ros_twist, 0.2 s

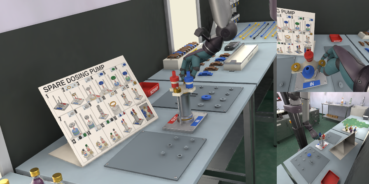R 488 -45 965, 22 42 -88, 88 -47 0, 11, tips 16 28 124, 16 64 125, 7 44 67, -10 41 60, -21 40 54. Base. Camera -13 1119 1369, 50 -80 -32, -86 -49 -13

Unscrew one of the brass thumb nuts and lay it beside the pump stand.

twist: {linear: {x: 0.012, y: -0.003, z: 0.000}, angular: {x: -0.01, y: -0.05, z: 1.79}}
gripper: {position: 0.000}
thumb: {thumb_x: 0.000, thumb_y: 0.000, thumb_z: 0.000}
index: {index_x: 0.000, index_y: 0.000, index_z: 0.000}
middle: {middle_x: 0.000, middle_y: 0.000, middle_z: -0.009}
ring: {ring_x: 0.000, ring_y: 0.001, ring_z: -0.009}
little: {little_x: -0.005, little_y: 0.001, little_z: -0.007}
cmd_vel: {linear: {x: 0.000, y: 0.000}, angular: {z: 0.00}}
